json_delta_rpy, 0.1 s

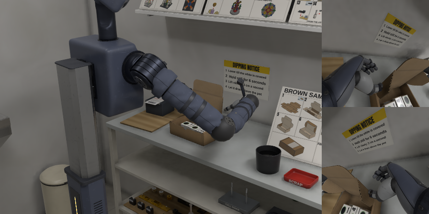R 600 -134 147, -12 86 -50, 99 7 -13, 35, tips 15 22 124, 21 72 125, 4 72 125, -13 72 121, -28 73 109. L 578 136 145, 0 -87 -50, -99 -7 13, 43, tips 16 -19 124, 21 -76 126, 4 -78 125, -13 -76 121, -28 -78 109. Base. Camera -806 -1396 878, 58 73 -36, 77 -63 -4

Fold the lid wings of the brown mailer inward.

{"right": {"position": {"x": -2.9, "y": 3.4, "z": 0.4}, "grip": 0.27}, "left": {"position": {"x": -2.7, "y": -3.8, "z": 0.4}, "grip": 0.35, "thumb": {"thumb_x": -0.9, "thumb_y": 5.9, "thumb_z": 1.3}, "index": {"index_x": 0.0, "index_y": -1.0, "index_z": 0.5}, "ring": {"ring_x": 0.0, "ring_y": 1.4, "ring_z": 0.0}, "little": {"little_x": 0.0, "little_y": 1.3, "little_z": 0.0}}}
